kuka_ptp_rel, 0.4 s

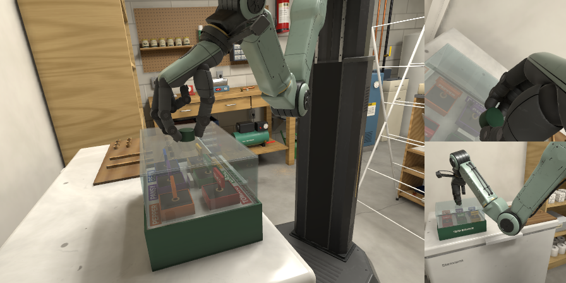R joints -10 23 114 -24 -103 24, 654 30 184, 3 -3 -100, 89 -46 4, 24, tips 19 35 148, 31 78 150, 8 78 149, -14 51 67. Torso joints 678. Base. Camera 915 393 297, -63 -71 -30, -73 68 -8

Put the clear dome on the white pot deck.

PTP_REL {A1 0.93, A2 -0.19, A3 -0.58, A4 1.93, A5 0.24, A6 0.69}
GRIP(9.1)
